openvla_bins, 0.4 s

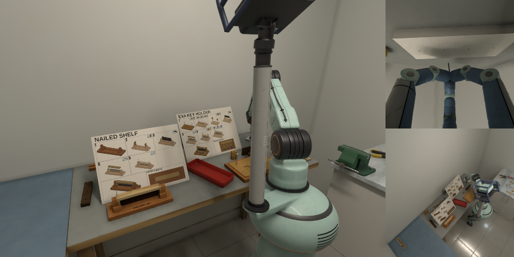R 495 50 1544, 43 51 74, -40 -64 66, 0, tips 0 -7 133, 7 4 134, -7 4 133. Base. Camera 634, 0 -94 -35

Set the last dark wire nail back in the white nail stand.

127 136 119 130 126 120 1 128 128 128 128 128 128 128 128 128 128 128 128
